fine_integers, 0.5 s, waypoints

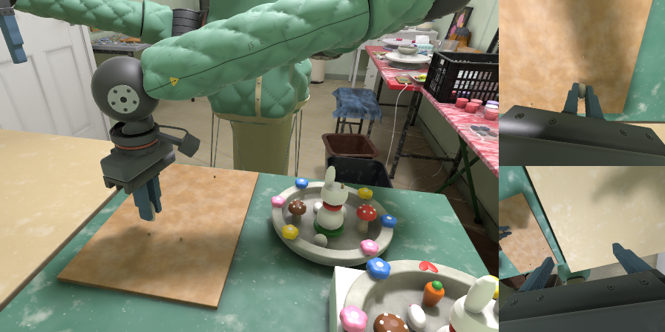R 755 -303 296, 0 0 -100, 0 -100 0, 110. L 822 7 69, 0 0 -100, 99 -17 0, 13. Camera 1185 274 406, -83 -21 -51, -25 97 1
75474,-30269,29563,31413,1,-38,11000,82236,674,6896,-24018,-20249,-6,1318

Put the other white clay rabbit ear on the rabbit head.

75445,-30204,29596,31401,-3,-20,11000,78945,10677,12268,-23614,-20738,-35,809
